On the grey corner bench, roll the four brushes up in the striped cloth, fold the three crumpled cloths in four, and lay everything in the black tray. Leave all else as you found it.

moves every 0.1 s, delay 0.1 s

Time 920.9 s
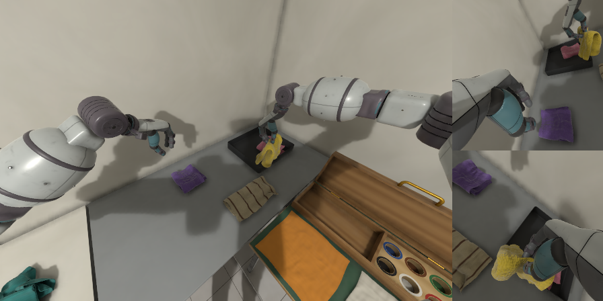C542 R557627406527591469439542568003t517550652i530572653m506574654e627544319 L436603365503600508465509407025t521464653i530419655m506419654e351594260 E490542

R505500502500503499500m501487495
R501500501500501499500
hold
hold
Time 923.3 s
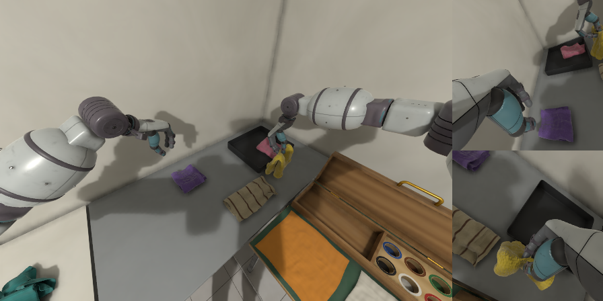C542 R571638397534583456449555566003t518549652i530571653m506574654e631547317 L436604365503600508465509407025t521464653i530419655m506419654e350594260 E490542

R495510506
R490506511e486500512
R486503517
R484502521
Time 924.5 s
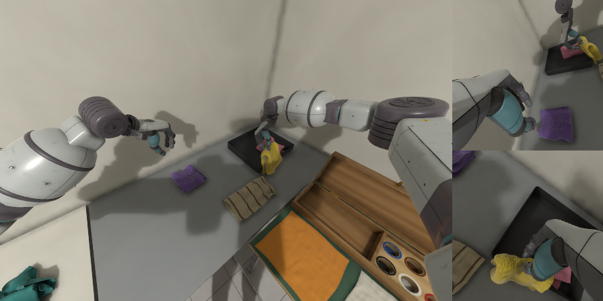C542 R556648417534583456449556566003t518549652i530571653m506574654e607553333 L436604365503600508465509407025t521464653i530419655m506419654e351594260 E490542

R489512514
R489511515
R489512514
R488513513
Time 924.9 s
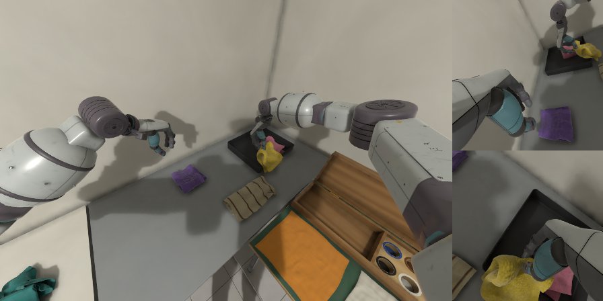C542 R552652422534583456449556566003t518549652i530571653m506574654e600557336 L436604365503600508465509407025t521464653i530419655m506419654e350594260 E490542

R489513514
R489513514
R489514513
R489513514
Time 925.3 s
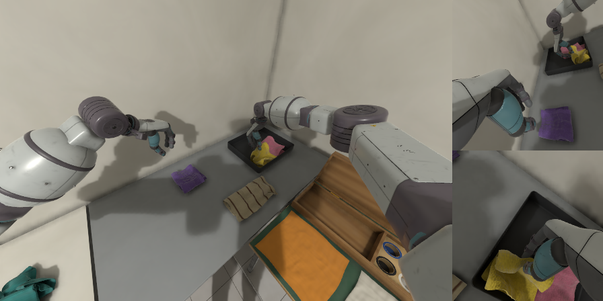C542 R547659429534583455449556566003t517549652i530571653m506574654e587563340 L436604365503600508465509407025t521464653i530419655m506419654e351594260 E490542

R489513514
R490514513501500500500
R491512512
R492510510501500501500
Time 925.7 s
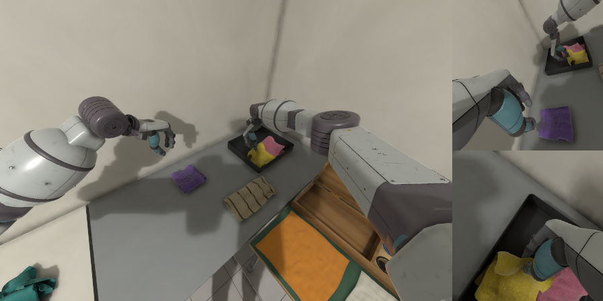C542 R543663434534583456449556566003t517549652i530571653m506574654e577567342 L436604365503600508465509407025t521464653i530419655m506419654e351594260 E490542

R494507507
R496505505
hold
R499502501
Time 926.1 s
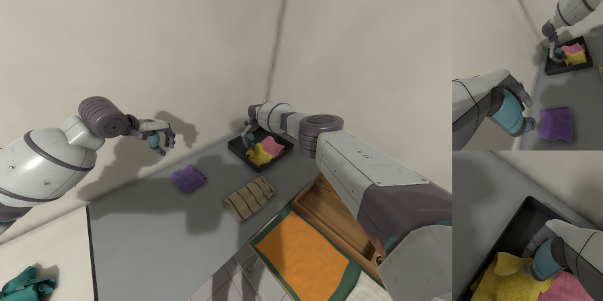C542 R540666437533584456449555566003t518549652i530571653m506574654e569571343 L436604365503600508465509407025t521464653i530419655m506419654e350594260 E490542

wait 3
Rm500488495
Rt506521491i499491497m500493497
Rt505500498i499503500m500502499
Rt504485501i499511502m500509500
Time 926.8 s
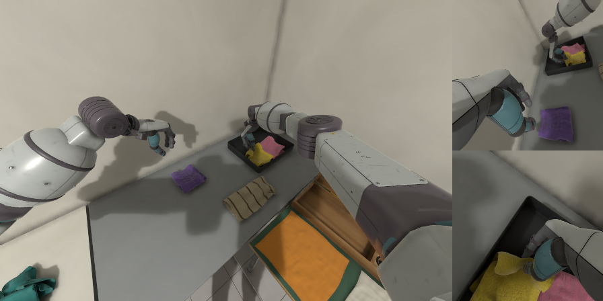C542 R540667437533584457449555566003t517549652i530571653m506574654e568571343 L436604365503600508465509407025t521464653i530419655m506419654e351594260 E490542

Rt504483501i500512502m500509501
Rt502484502i500509502m500507501
Rt500494500i500503500m500502500
Rt499500500
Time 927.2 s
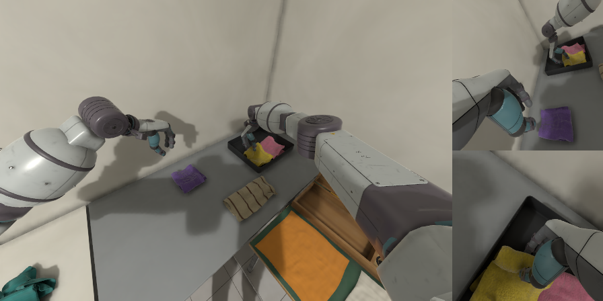C542 R540667437533584456449555566030t522533653i530584655m506583654e568571343 L436604365503600508465509407025t521464653i530419655m506419654e350594260 E490542

Ri500499500
Rt500501500
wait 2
R499500502503500502500
R498501504506500504500e520494498
